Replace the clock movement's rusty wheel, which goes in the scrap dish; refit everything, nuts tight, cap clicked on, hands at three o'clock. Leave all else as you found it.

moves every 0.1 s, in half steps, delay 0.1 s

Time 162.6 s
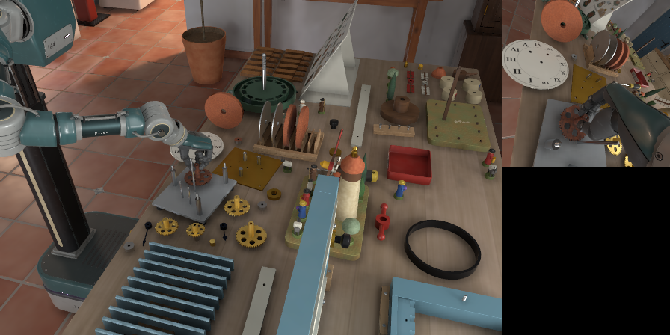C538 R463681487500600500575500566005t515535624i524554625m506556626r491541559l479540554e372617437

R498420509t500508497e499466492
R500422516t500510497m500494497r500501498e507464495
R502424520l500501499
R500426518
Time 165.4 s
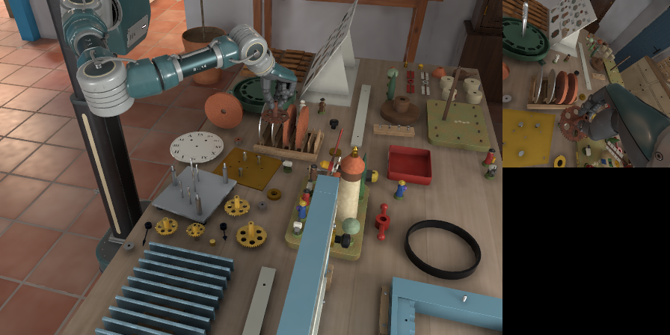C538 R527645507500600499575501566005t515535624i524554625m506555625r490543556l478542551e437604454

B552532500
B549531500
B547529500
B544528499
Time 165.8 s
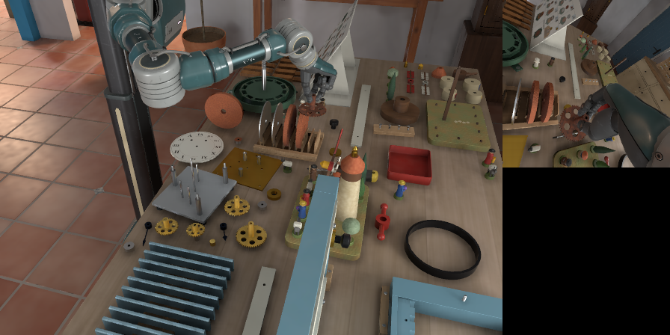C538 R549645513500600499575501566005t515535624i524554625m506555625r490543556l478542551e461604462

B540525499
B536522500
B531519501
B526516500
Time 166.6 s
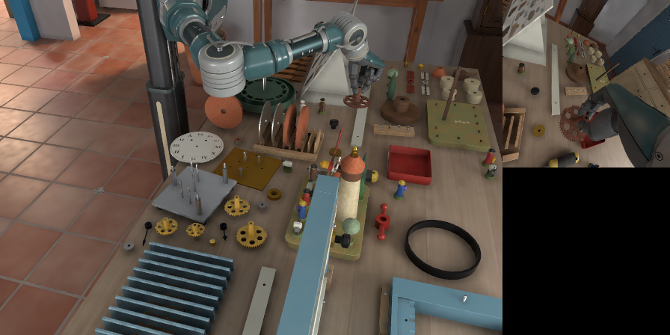C538 R577645522500600499575501566005t515535624i524554625m506555625r490543556l478542551e487604470

hold
hold
hold
hold
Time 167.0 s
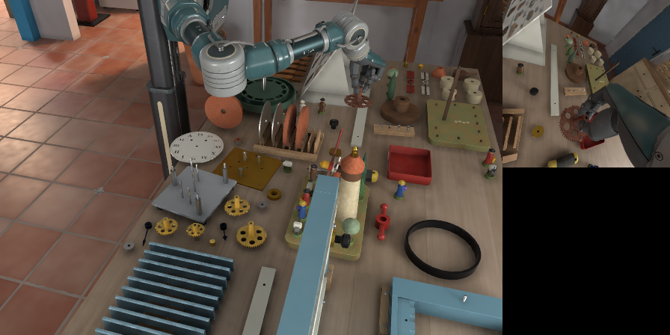C538 R577645522500600499575500566005t515535624i524554625m506555625r490543556l478542551e487604470

R513506497500512500500
R524514489500526500500
R541524482500542500500
R556532476498556499500
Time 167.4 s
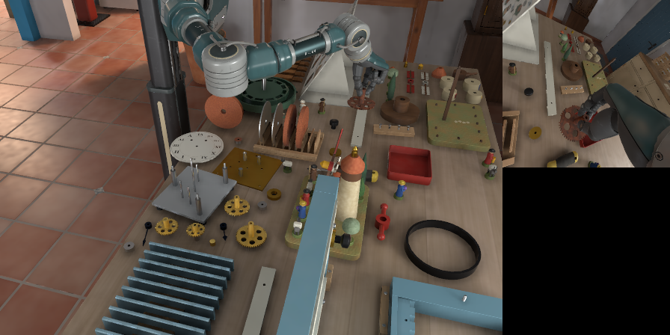C538 R583648519499600500586501551005t515535624i524554625m506555625r490543556l478542551e489605471

R568538473498568499500
R572540471498574499500
R572542471498576499500
R572542469498578499500e563514543
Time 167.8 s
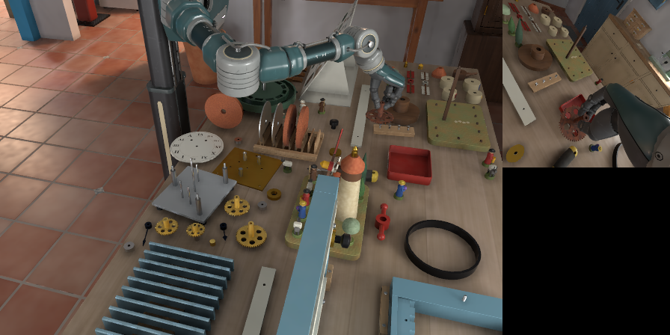C538 R596656513499600500600501508005t515535624i524554625m506555625r490543556l478542551e499608476

R572542469498578499500e569514554
R572540469498576499500e575520566
R567544472498568499500e574520574
R555544477498556499500
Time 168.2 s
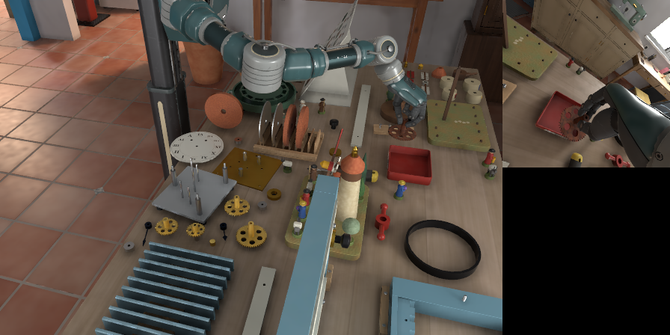C538 R613666506499600501588501453005t515535624i524554625m506555625r490543556l478542551e514611489

R531544487497534500500
R508546496
R497540500498502499500
R496528502
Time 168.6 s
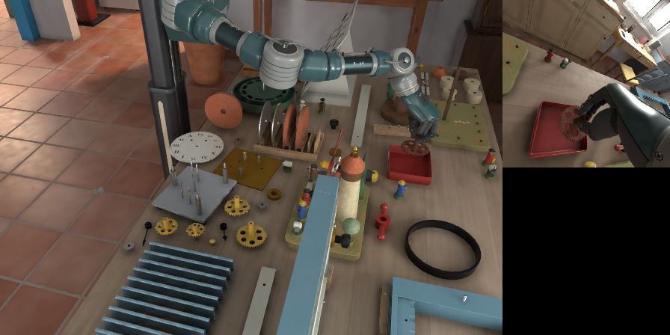C538 R619676504499600501577501436005t515535624i524554625m506555625r490543556l478542551e519616497

R497514503
R499502504498500499500
hold
hold
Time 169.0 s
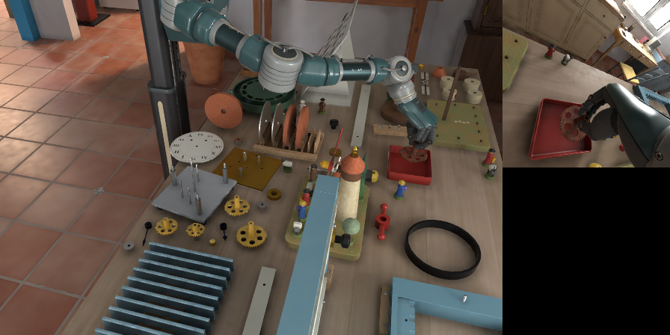C538 R619679504500600500577500436005t515535624i524554625m506555625r490543556l478542551e519617497

hold
hold
R497496500
hold
hold
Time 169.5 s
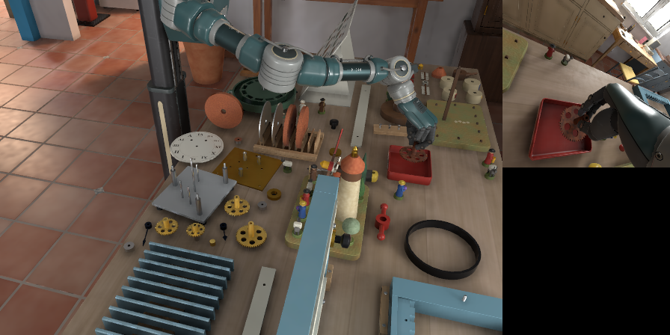C538 R619679503500600500577500436005t515535624i524554625m506555625r490543556l478542551e519617497

hold
R495510503
R491524505
R492536504
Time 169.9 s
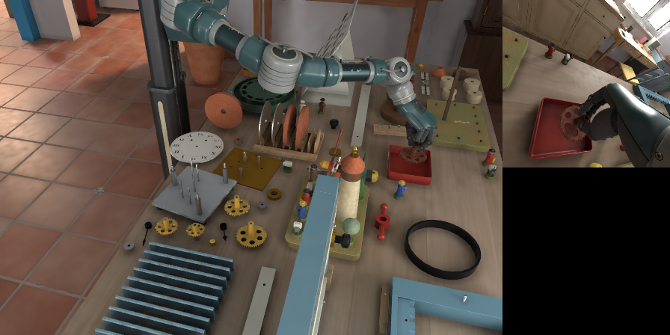C538 R618681504500600500577500436005t515535624i524554625m506555625r490543556l478542551e518618497

R495538503
R499534504
R499528504
R497514503
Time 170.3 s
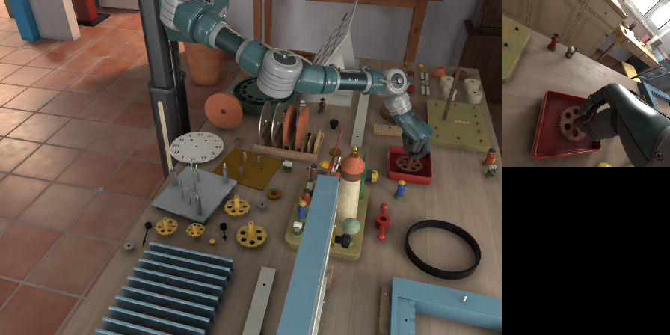C538 R618689504500600500577500436005t515535624i524554625m506555625r490543556l478542551e519622499

hold
hold
hold
hold
